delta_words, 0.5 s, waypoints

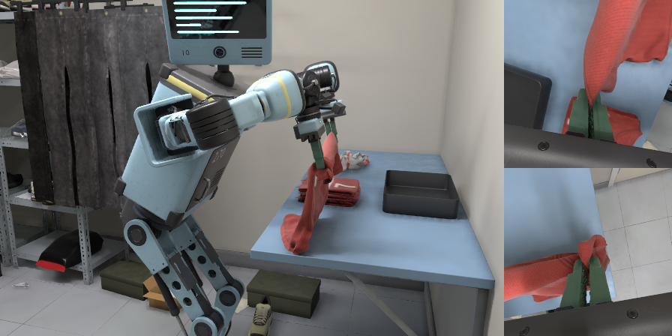R 180 291 1191, 25 96 -8, -29 -1 -96, 6. L 265 287 1489, 21 95 -24, -93 27 24, 3. Base. Camera 1361, 0 25 97, 100 0 0

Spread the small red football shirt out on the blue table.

R right 43 down 43 near 13 tipaway 1 tipleft 4 close 2 L right 43 down 41 near 13 tipaway 1 cw 1 tipleft 4 open 1
